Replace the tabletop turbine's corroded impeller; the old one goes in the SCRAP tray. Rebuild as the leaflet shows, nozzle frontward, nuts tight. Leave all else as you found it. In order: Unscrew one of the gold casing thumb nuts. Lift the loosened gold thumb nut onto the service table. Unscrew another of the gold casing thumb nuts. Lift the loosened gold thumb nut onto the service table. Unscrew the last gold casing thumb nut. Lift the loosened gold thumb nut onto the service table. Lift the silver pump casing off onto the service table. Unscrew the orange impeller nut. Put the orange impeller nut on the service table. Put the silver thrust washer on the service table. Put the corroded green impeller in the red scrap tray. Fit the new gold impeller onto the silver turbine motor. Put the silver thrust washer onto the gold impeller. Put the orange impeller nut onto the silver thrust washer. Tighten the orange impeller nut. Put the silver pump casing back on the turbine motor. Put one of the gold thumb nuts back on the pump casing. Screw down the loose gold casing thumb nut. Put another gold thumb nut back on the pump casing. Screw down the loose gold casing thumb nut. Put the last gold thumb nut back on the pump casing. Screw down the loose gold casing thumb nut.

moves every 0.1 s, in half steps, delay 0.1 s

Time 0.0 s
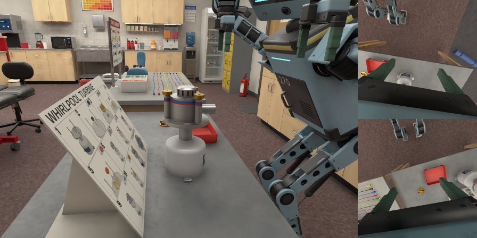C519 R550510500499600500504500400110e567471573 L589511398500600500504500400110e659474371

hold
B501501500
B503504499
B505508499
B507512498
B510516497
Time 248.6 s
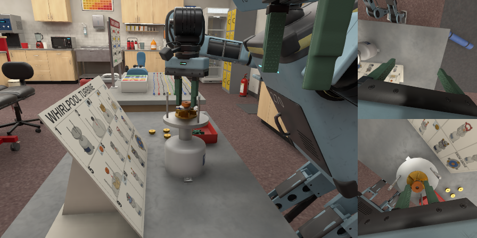C519 R508544407500600500415500552034e513503482 L533511313500600500496500400110e600474280

R500500500500606500500
R500500500500606498500
R500500500500604498500
R500500500502604500500e504482502
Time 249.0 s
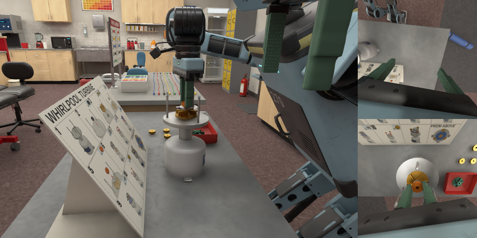C519 R508544407500600500478500598026e514500482 L533511313500600500496500400110e600474280

R500500500502606500500
R500500500502606498500e506476500
R500500500502606498500
R500500500502606498500
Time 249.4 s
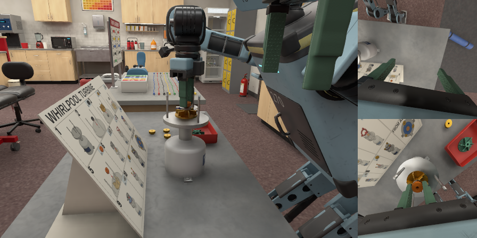C519 R508544407500600500554500584026e515496483 L533511313500600500496500400110e600474280

R500500500502604498500
R500500500502604498500e506478500
R500500500502606498500
R500500500502606498500
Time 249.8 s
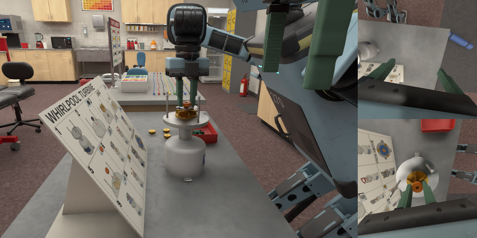C519 R508544407499600500598501520026e516492483 L533511313500600500496500400110e600474280

R500500500500604498500e508476501
R500500500500604498500
R500500500500604498500
R500500500500606498500e510474499
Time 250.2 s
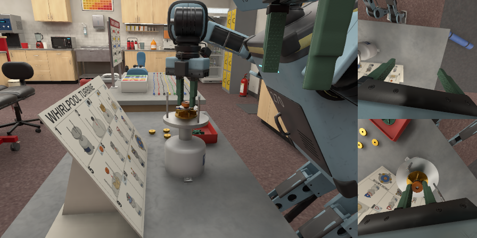C519 R509544407499600500583501444026e518487483 L533511313500600500496500400110e600474280

R500500500500606498500
R500500500500606500500
R500500500500606500500e512474497
R500500500500604500500
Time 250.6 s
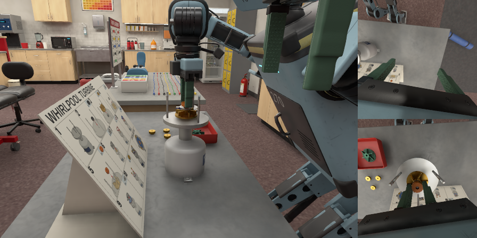C519 R509544407500600500517500401026e520482482 L533511313500600500496500400110e600474280

R500500500500604500500e514470493
R500500500500604498500
R500500500500606498500
R500500500502606500500e519468491
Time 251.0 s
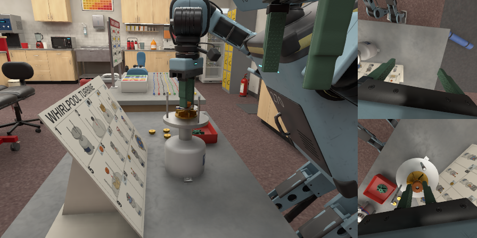C519 R509544407500600500442500419026e523475481 L533511313500600500496500400110e600474280

R500500500502606500500
R500500502502598498500e521466485
R500500502500560498500
R500500502500522498500
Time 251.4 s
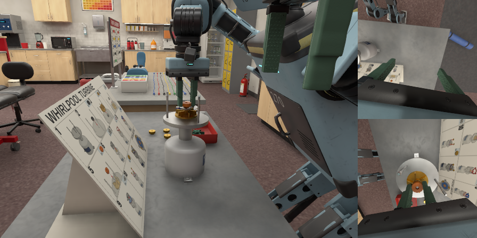C519 R509544407500600500401500483026e527468478 L533511313500600500496500400110e600474280

hold
hold
R500500500500456500510
R500500500500410500508
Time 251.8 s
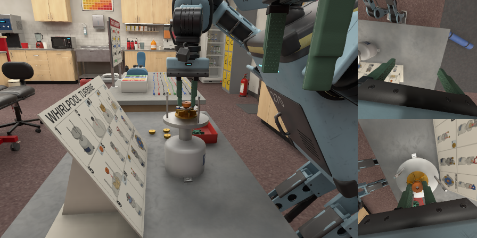C519 R509545407500600500400500493026e527467478 L533511313500600500496500400110e600474280

R500500500500396500500e481532511
R500500500500396500500
R500498500500396500500
R500500500500394500500e484530507
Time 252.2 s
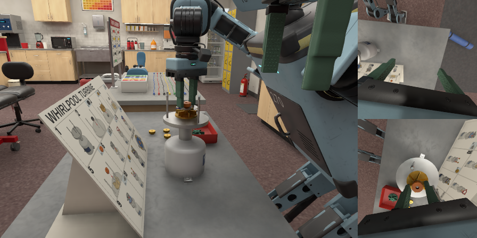C519 R509544407500600500430500429034e523474480 L533511313500600500496500400110e600474280

R500502500500394500500
R500500500500396500500e488526505
R500500500500396500500
R500500500500396500500e490524503
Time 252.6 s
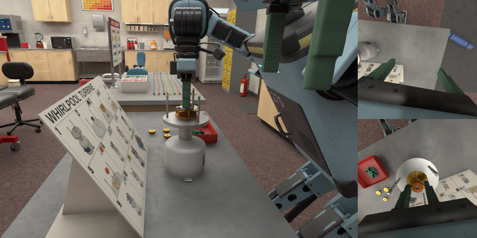C519 R509544407500600500502500400034e520481482 L533511313500600500496500400110e600474280

R500502500500396500500
R500500500498396500500e492522503
R500500500500396500500
R500500500500396502500
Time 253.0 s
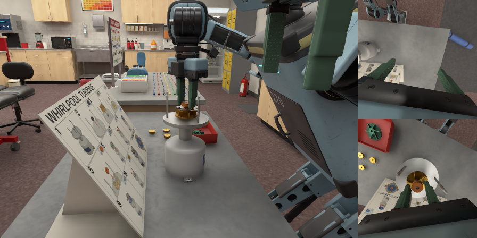C519 R509544407500600500572500431034e518486483 L533511313500600500496500400110e600474280

R500500500498396500500e494518502
R500500500500396500500
R500500500500396502500
R500502500500396500500
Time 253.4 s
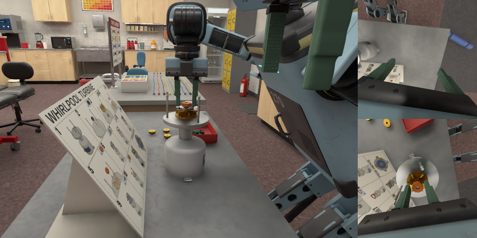C519 R508544407500600500600500503034e516491483 L533511313500600500496500400110e600474280

R500500500500396500500e496516502
R500500500498396500500
R500500500498396500500
R500500500500394502500e496516498
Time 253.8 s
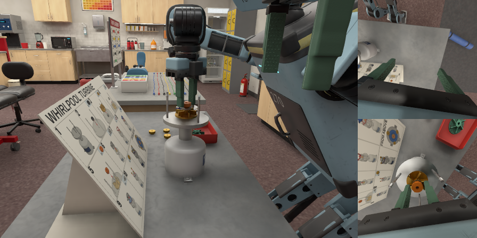C519 R508544407500600500568500573034e515496483 L533511313500600500496500400110e600474280

R500500498500396502500
R500500500500396500500e498510500
R500500500498396500500
R500500500498404500500
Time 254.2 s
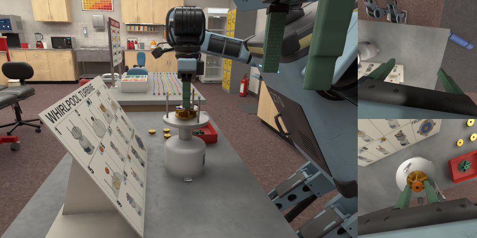C519 R508544407500600500495500600034e514499482 L533511313500600500496500400110e600474280

R500500500500438500500
hold
hold
hold
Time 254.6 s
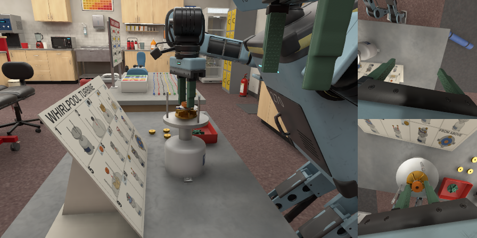C519 R508544407500600500451500587034e514502482 L533511313500600500496500400110e600474280

R500502500500544500482e502488500
R500502500500588500500
R500500500500606500500
R500500500502606500500e504484504
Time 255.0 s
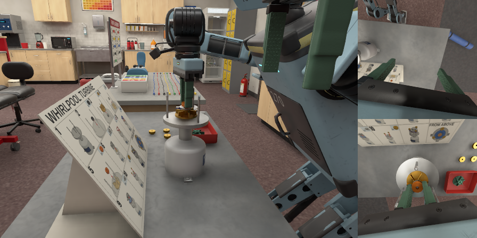C519 R508545407500600500481500598026e514500483 L533511313500600500496500400110e600474280

R500500500502606500500
R500500500502606500500e504482498
R500500500500606498500
R500500500500604498500e506476500
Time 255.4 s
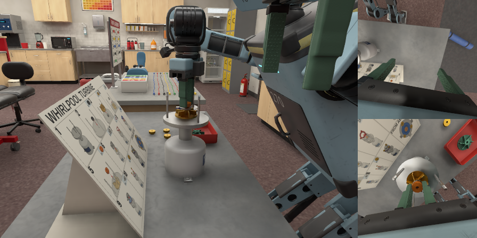C519 R508545407499600500558500582025e515496483 L533511313500600500496500400110e600474280

R500500500502604498500
R500500500502606498500
R500500500500606500500
R500500500500598500500e506480500
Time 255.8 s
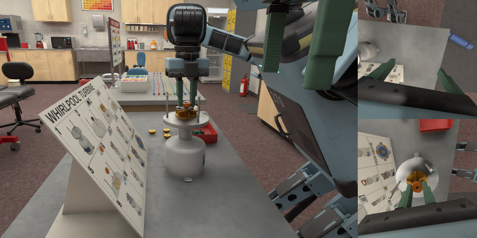C519 R508545407500600500599500516025e516492483 L533511313500600500496500400110e600474280

R500500500500562500500
hold
hold
R500500500500500500500
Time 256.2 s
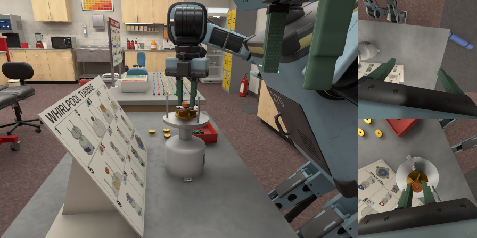C519 R509545407500600500595500469025e517489483 L533511313500600500496500400110e600474280

R500500500500506500500
R500500500500532498500
R500500500500560498500
R500500500500574500500e508478501
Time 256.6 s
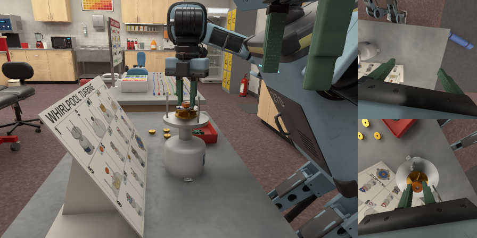C519 R509545407500600500591500459025e517489483 L533511313500600500496500400110e600474280

R500500500500576500500
R500500500500576500500
R500498500500572500500
R500498500500544500500
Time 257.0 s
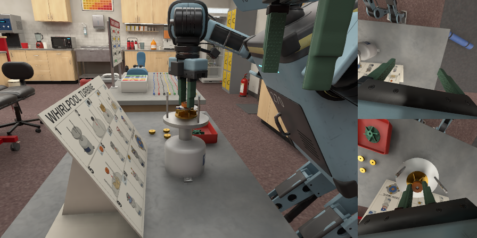C519 R509545407500600500555500417025e518485483 L533511313500600500496500400110e600474280

hold
hold
hold
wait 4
R500496500500534498500e506484496
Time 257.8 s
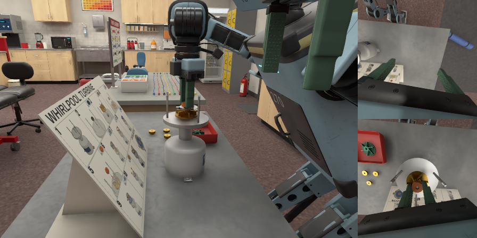C519 R509545407500600500538500408025e518484483 L533511313500600500496500400110e600474280

R500496500500566498500
R500496500502576500500
R500496500502576500500
R500496500502578500500e512474495
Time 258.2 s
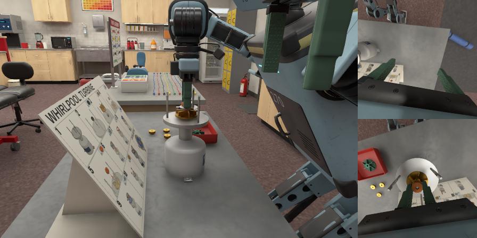C519 R509545407500600500501500400025e520481482 L533511313500600500496500400110e600474280

R500496500500574500500
R500496500500548500500
hold
R498498500500508500500
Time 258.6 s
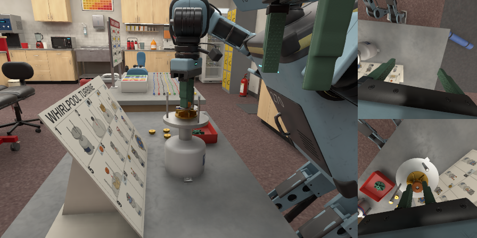C519 R509545407500600500457500410025e522477481 L533511313500600500496500400110e600474280

hold
R500498502500504500511
hold
R500498500
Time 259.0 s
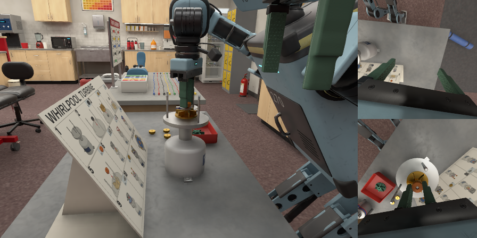C519 R509545407500600500455500411029e522477481 L533511313500600500496500400110e600474280

hold
R500496500
R500476500
R500456500
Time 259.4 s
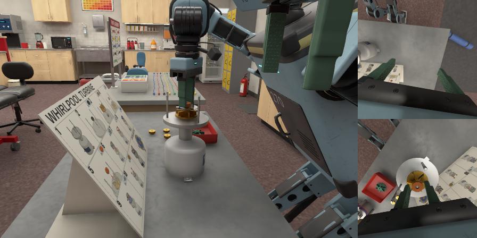C519 R509544407500600500454500411036e522477481 L533511313500600500496500400110e600474280

R500452500
R500460500e512478499
R500478500
hold
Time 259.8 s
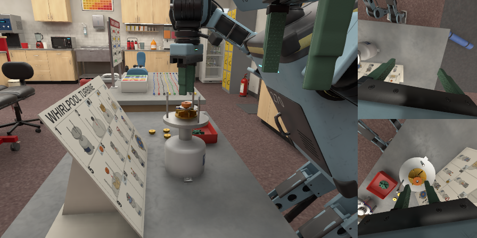C519 R508535407500600500454500411036e524473482 L533511313500600500496500400110e600474280

hold
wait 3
R500502500
hold
R500502500
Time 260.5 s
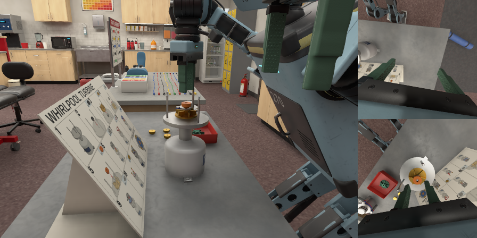C519 R509534407500600500454500411036e524473482 L533511313500600500496500400110e600474280

hold
hold
R501472512500496500540
R502448530500492500540e504496530
R506456567500488500540e502510568
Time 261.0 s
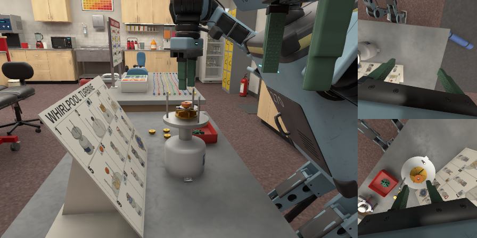C519 R509530409500600500455500410052e525472483 L533511313500600500496500400110e600474280

R507482603500488500540e508518599
R506494619500488500536e523512612
R508498621500488498500e531516612
R510498619500488498500e539518609
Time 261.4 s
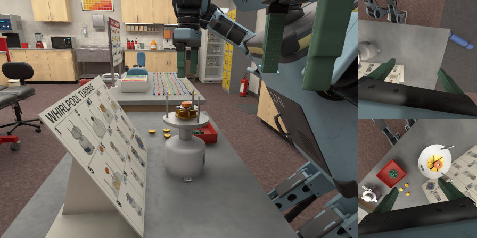C519 R510526430499600500464499407109e527474502 L533511313500600500496500400110e600474280

R508500619500488500500
R508500621502488500500
R508500621502488500500
R510500621502488500500e566534591
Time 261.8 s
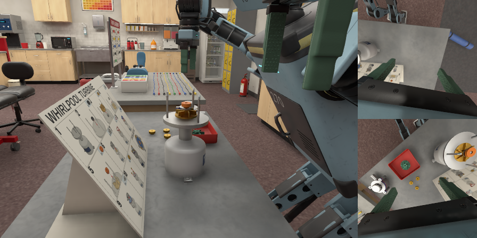C519 R513526457500600500473499404110e537480526 L533511313500600500496500400110e600474280

R510500619502488498500e571532581
R508500619500488498500e573538573
R506500619500488500500e576542567
R508500619502488500500e574542557
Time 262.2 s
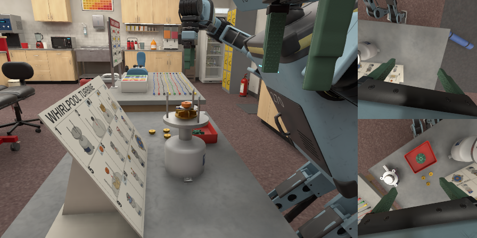C519 R515526483500600499481499402110e553488544 L533511313500600500496500400110e600474280

R508500621502486500500e573544549
R508508621502486500500e575544543
R509520615502486500500
R506550597502486500500
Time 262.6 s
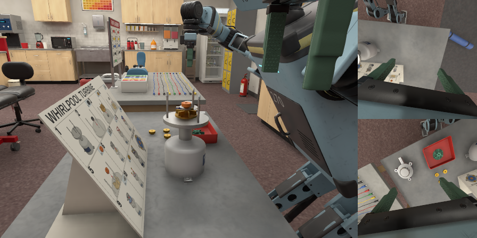C519 R517527509500600500492500400110e569498555 L533511313500600500496500400110e600474280

R503580576500486500500
R501602546500486500500
R501612520502486500500
R500610504502488500500
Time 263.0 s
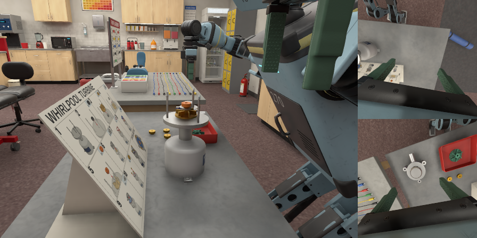C519 R518546522500600499503499400110e582508560 L533511313500600500496500400110e600474280

R500600500500490500500
R500576500
R500548500500498502500
R500522500
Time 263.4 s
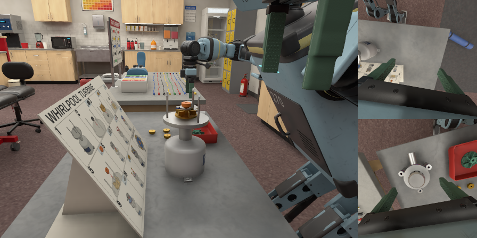C519 R518565523500600500509500400110e584513561 L533511313500600500496500400110e600474280

hold
R500500500
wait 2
R500522502
R498544502500498498500
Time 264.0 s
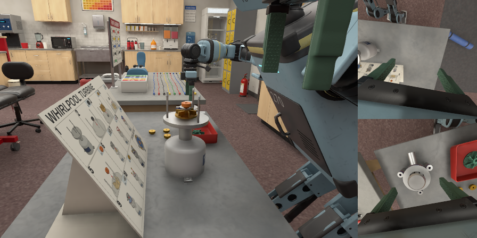C519 R518567523500600500509500400110e585514561 L533511313500600500496500400110e600474280

R498556502
R498560502
R500562502
R500560500e494504502
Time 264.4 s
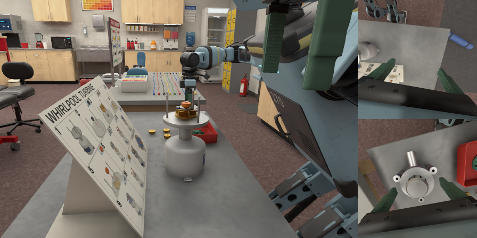C519 R518578523501600500510500401110e584515561 L533511313500600500496500400110e600474280

R500550500e494502500
R500534500e498500502
R502520500
hold
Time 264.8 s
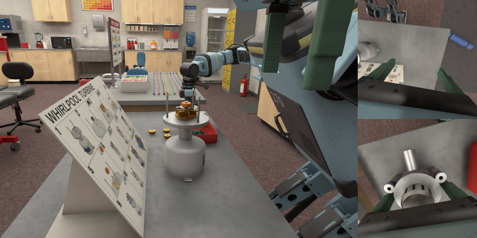C519 R518589523501600500510500401110e582516561 L533511313500600500496500400110e600474280

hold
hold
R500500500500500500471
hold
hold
